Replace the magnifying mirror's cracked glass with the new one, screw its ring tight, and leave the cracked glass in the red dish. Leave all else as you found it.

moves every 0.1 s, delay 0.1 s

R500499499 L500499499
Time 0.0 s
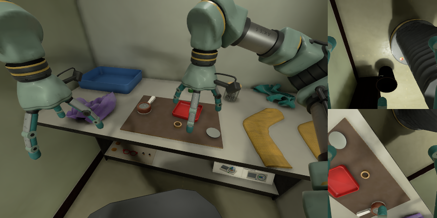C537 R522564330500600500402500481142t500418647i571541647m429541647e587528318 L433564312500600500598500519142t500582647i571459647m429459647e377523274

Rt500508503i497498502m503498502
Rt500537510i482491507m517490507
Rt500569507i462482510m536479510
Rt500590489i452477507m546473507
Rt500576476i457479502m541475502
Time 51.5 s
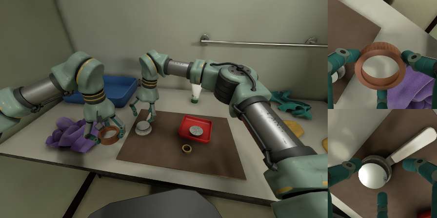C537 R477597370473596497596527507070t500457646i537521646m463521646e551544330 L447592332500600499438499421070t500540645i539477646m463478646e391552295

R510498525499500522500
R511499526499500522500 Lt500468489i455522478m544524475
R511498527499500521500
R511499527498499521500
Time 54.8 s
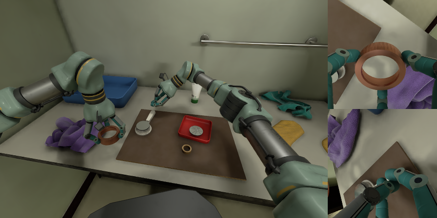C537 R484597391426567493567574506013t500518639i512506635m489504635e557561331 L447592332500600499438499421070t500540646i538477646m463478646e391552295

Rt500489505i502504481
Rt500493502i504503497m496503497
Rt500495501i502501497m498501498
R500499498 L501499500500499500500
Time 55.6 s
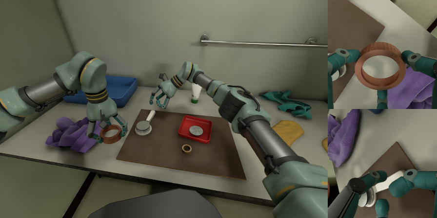C537 R483598391426567492567574507010t500500647i516510609m483510608e554561331 L451592336500600499444500417070t500540646i538477646m463478646e397553298

R496513500500496500500 L542508539500485500500
R497512498501497500500 L542509540500484500500
R498511497 L539510537500484500500
R499510496 L534511532501487500500
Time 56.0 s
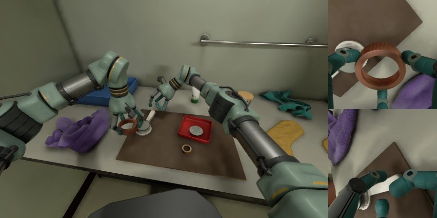C537 R481603392427567488566574510010t500500647i516510608m483510608e547562331 L466596351500600499462499407070t500540646i538476646m463478646e415554306

R499508496500500500500 L526513524501492500500
R499506496 L517513516
L509510508
hold
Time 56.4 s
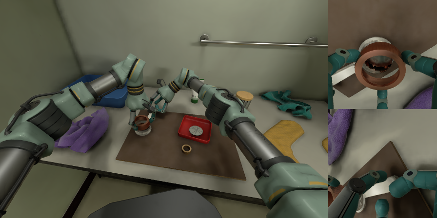C537 R481606392426567488566575510010t500500647i516510608m483510608e544563330 L474601358500600499469499405070t500540646i538477646m463478646e425556309

R500499495
hold
hold
R505500494500504500500
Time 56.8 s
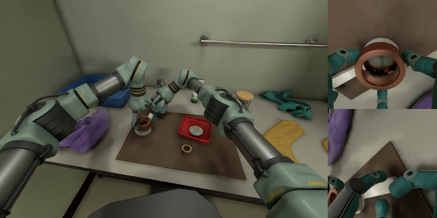C537 R481606392427567488566574510010t500500647i516510608m483509608e544564330 L474601358500600499469499405070t500540646i538477646m463478646e426557309

R509500490500507500500
R512499488500509500500
R510498488500508500500
R506498492
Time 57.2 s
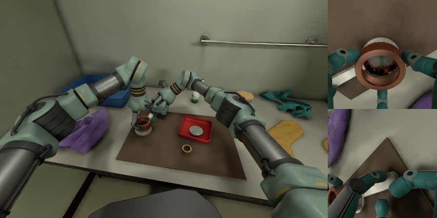C537 R484607390426567495567574504010t500500647i516510608m483510608e561568329 L474601358500600499469499405070t500540646i538477646m463478646e425557309

R501498495500503500500
hold
hold
Lt499469489m545522475
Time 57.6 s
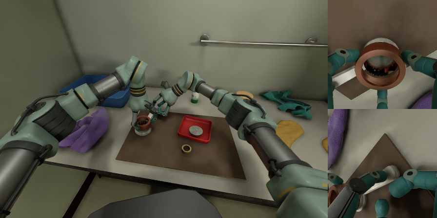C537 R485607389426567497567574502010t500500647i516510608m483510608e564568329 L474601358500600499469499405070t500540646i538477646m463478646e425557309

R500499498
R500501500501499500500
R499504502
R498506502
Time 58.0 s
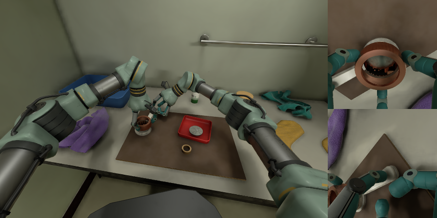C537 R485608390426567496567574503010t500500647i516510608m483510608e563568329 L474601358500600499469499405070t500540646i538477646m463478646e425557309

R498507500
R499506499
R500506498
R499507498t500501500
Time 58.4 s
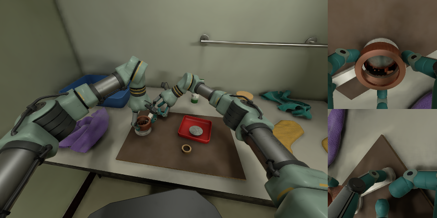C537 R485609391425567497566575503011t500498647i516510608m483510608e561569330 L474601358500600500469500405070t500540646i538477646m463478646e425557310

R499508498t500502500
R498508498t500503499
R498509498t500504499
R498509498500500499500t500505498
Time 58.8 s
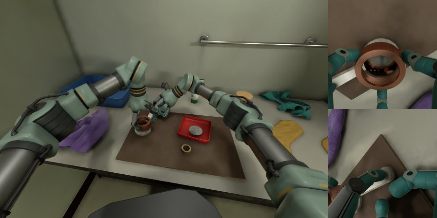C537 R485609391425566497566575504011t500497648i516510608m483510608e561570330 L474601359500600500469500405070t500540646i538477646m463478646e425557310

hold
Rt500506497
hold
Rt500507497
L499499500
R498510498t500507497 L498499501
Rt500508496 L497500502
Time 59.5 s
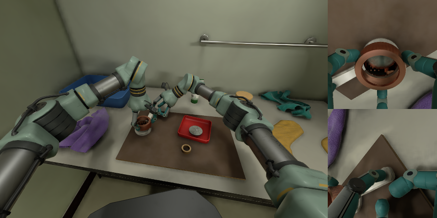C537 R485609391425566497565575504011t500498648i516510608m483510608e561570330 L474601359500600499469500405070t500540646i538477646m463478646e425557310

L497502501
L497504501
Rt500508496 L498506500
L499506500
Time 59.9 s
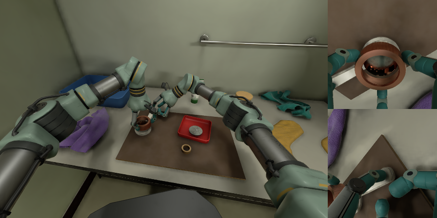C537 R485609391425565497565576504011t500498648i516510608m483510608e561570330 L473603360500600499469500405070t500540646i538477646m463478646e425558310

Rt500509495 L499506499
L499505499
L499505499
Rt500509495 L499506500
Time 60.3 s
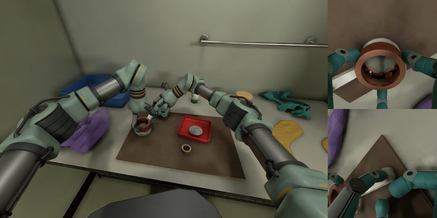C537 R484609391424565497565576504010t500499647i516510608m483510608e561570330 L473605359500600499469500405070t500540646i538477646m463478646e425559310

Rt500509495 L499506500
L499506500
L499505499
Rt500510495 L499504499
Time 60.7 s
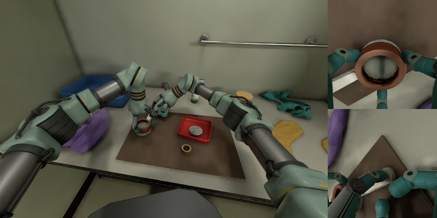C537 R484609391424565497565576504010t500499647i516510608m483510608e561570330 L473607360500600500469500405070t500540646i539477646m463478646e425561310

L499499500
hold
hold
Rt500510494
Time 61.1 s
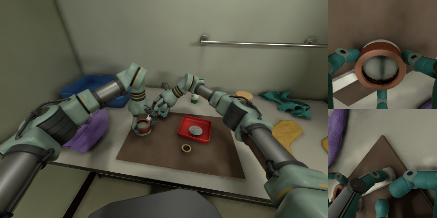C537 R484609391424565497565576504010t500500647i516510608m483510608e561570330 L473607360500600500469500405070t500540646i539477646m463478646e425561310

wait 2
L499500500500523500500
L499500500501546500500
L498500501501564500500
L499500501500569500500
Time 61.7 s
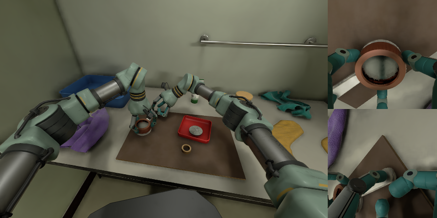C537 R484609391424565497565576504010t500500647i516510608m483510608e561570330 L473607360500600500440501420070t500540646i539477646m463478646e424558310

L499500501500570500500
L499500501500570500500
L499500501500570500500
Rt500510494 L500500501500570500500
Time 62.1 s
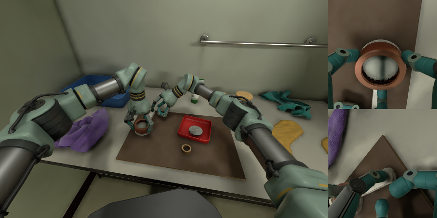C537 R484609391424565497565576504010t500500647i516510608m483510608e561570330 L473607360501600500400501490070t500540646i539477646m463478646e424553310

L500500501501570500500
L500500501501569500500
L500500501501569500500e504494501
L501500501500570500500
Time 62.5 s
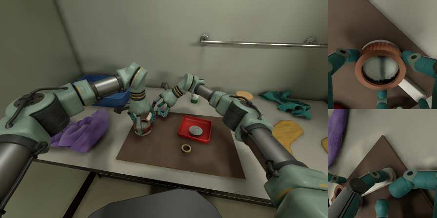C537 R484609391424565497565576504010t500500647i516510608m483510608e561570330 L473607361500600500426500567070t500540646i539477646m463478646e425549310

L501500500500570500500
L501500500501570500500
L501500500501570500500
L501500499501570500500
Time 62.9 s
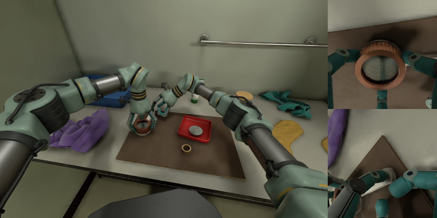C537 R484609391424565497565576504010t500500647i516510608m483510608e561570330 L474607361500600500511500599070t500540646i539477646m463478646e426546310

Rt500511494 L500500499500570500500
L500500499500570499500
L500500499500570499500
L500500498500570499500
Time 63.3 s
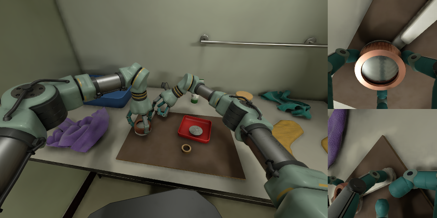C537 R484609391424565497565576504010t500500647i516510608m483510608e561570330 L474607361500600500575500567070t500540646i538476646m463478646e426543309

L500500498501570500500e500499500
L499500498501570500500
L499500498500570500500
L498500499500570500500
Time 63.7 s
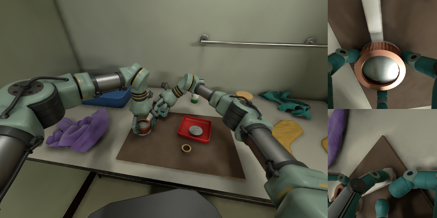C537 R484609391424565497565576504009t500500647i516510608m483510608e561570330 L474607360500600501599500489070t500540646i538476646m463478646e426542309

L498500499500570500500t499469489i456522479m544523475
L498500499500570500500t499476493i465518487m536519484
L498500499500570500500t500492498i487506498m513507497
L498500500500566500500t500501500i501500500m500499500
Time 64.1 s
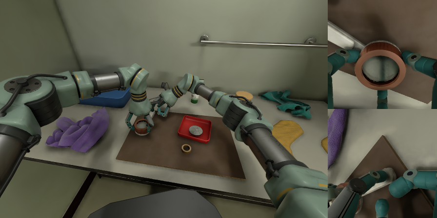C537 R484609391424565497565576504009t500500647i516510608m483510608e561570330 L474607360500600501558500419070t500540646i538476646m462478646e426539309

L499500501500546500500t500502500i502499500m499499500
L499500502499521500500t500502500i503499500m499498500
L500500502500494500500t500503500i503498500m498498500
L500500501500474500500t500507500i505498500m496496500
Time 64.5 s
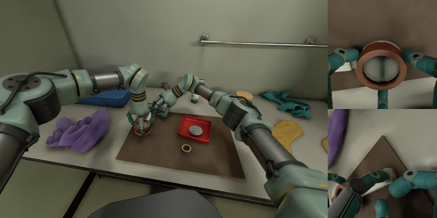C537 R484609391424565497565576504010t500500647i516510608m483510608e561570330 L474607360500600500513500401077t500544646i541475646m459477646e426539309

L500500500500456500500t500508500i503499500
L499500500500444500500t500506501m498499501
L499499499500437500500t500501501e500509502
L499499500500434500500i500499500
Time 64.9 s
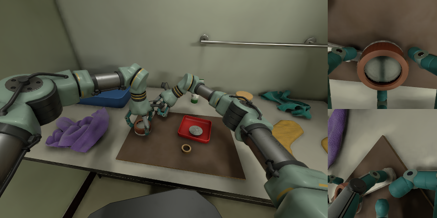C537 R484609391424565497565576504010t500500647i516510608m483510608e561570330 L474607360500600500568500427087t500552647i544475646m456474647e426540309

L499500499500433499500
L499500499500433499500
L499499499500433500500
L499499500500433500500
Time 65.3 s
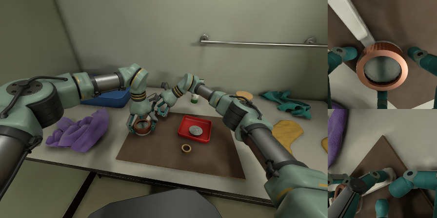C537 R484609391424565497565576504009t500500647i516510608m483510608e561570330 L473608360500600500599500488086t500551647i544474646m456475647e425542309

L500499500500433500500
L500500500500433500500
L500500499500433500500
L499500499500433500500
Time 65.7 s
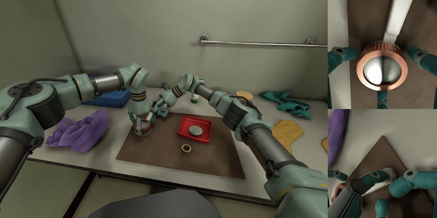C537 R484609391424565497565576504009t500500647i516510608m483510608e561570330 L474607360500600500577500563086t500551647i544474646m456475647e425544309

L499499499500433499500
L499499500500433499500e500513502
L500499499500433500500
L500500499499433500500
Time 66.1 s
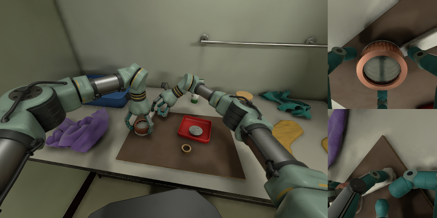C537 R484609391424565497565576504009t500500647i516510608m483510608e561570330 L473607360500600500498500600086t500551647i544474646m456475647e424547309

L500500499500433500500
L499500499500433500500
L499499500500433500500
L499499500500433500500
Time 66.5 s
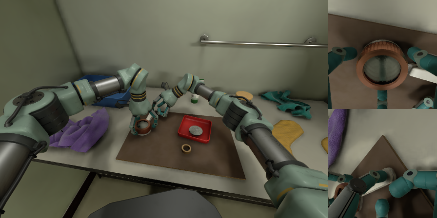C537 R484609391424565497565576504009t500500647i516510608m483510608e561570330 L474607360500600500427500568086t500551647i544474646m456475647e424550310

L500500500500433499500
L500500499500433499500
L499500499499433500500
Rt500511493 L499499499499433500500e504514502
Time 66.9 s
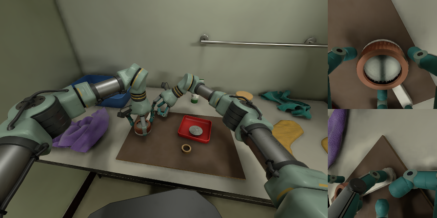C537 R484609391424565497565576504009t500500647i516510608m483510608e561570330 L474608360500600500400500494085t500551647i544474646m457475647e424554310

L499499500500433500500m499500500
L500500500500433500500t500496500i496502501m503502500
L500500500500434500500t500495500i496503501m504502500
L500499499500437500500t500495500i496503500m504503500
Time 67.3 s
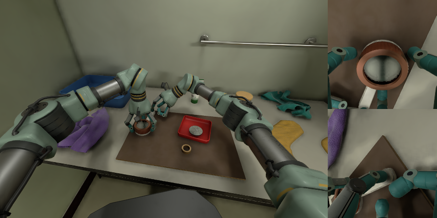C537 R484609391424565497565576504010t500500646i516510608m483510608e561570330 L474608360500600500428500431082t500549647i542475647m458475647e425558310

Rt500510494 L499499499500456500500t500495500i496503500m504503500
L499499499500477500500t500495500i496503500m504503500
Lt500500499i499500500m501500500
Lt500486497i483509496m517510496
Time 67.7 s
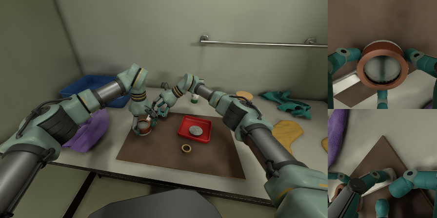C537 R484609391424565497565576504010t500500646i516510608m483510608e561570330 L474607360500600500469500405075t500545647i539478647m461477647e426560310

Lt500472492i466519487m533520487
Lt500462486i455525476m544526476
hold
Li457524477
hold
L499499501t500465487
hold
Rt500510495 L499499501
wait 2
L499500501500522500500
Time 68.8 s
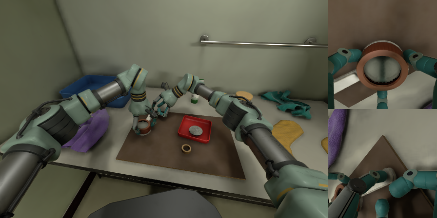C537 R484609391424565497565576504010t500500647i516510608m483510608e561570330 L473608360500600500469500405070t500543646i537479646m463478646e426560310

L499500500500545500500
L499501500500562500500
Rt500511494 L499501500500567500500
L499501501500568500500
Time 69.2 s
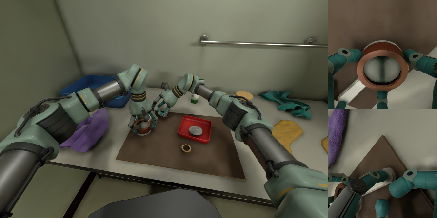C537 R484609391424565497565576504010t500500647i516510608m483510608e561570330 L473608360500600500427500432070t500543646i537479646m463478646e425557310

L499501501500569500500
L499501501500569500500e500493499
L499501500500569500500
L499500500500568500500
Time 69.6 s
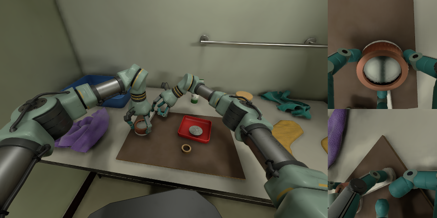C537 R484609391424565497565576504010t500500647i516510608m483510608e561570330 L473608360500600500400500507070t500543646i537479646m463478646e424554310

L499500500500568500500
Rt500510493 L499501500500568500500
L499501500500568500500
L499500500500568500500
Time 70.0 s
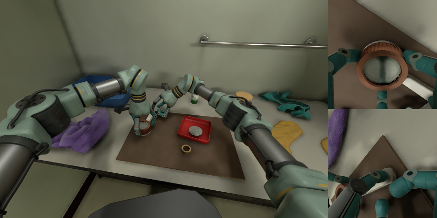C537 R484609391424565497565576504009t500500647i516510608m483510608e561570330 L473609360500600500437500578070t500542646i537479646m463478646e424550310

L500500500500568500500
L500500500500568499500
L499501500501568499500
L499500500501568500500e501499500
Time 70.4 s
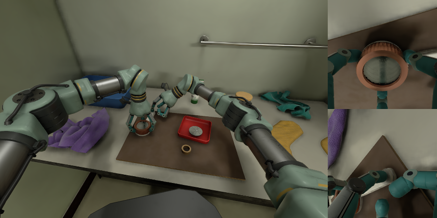C537 R484609391424565497565576504009t500500646i516510608m483510608e561570330 L473609360500600500513500599070t500542646i537479646m463478646e425547309

Rt500510494 L499500500501568500500
L499501500500568500500
Rt500511495 L499500500500568500500
L499500500500568500500
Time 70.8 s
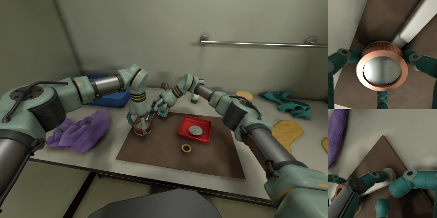C537 R484609391424565497565576504010t500500646i516510608m483510608e561570330 L473608360500600500581500558070t500543646i537479646m462478646e425544309

L499500499500568500500
L499501500500568500500
L499501500500566500500
L499500500500554499500
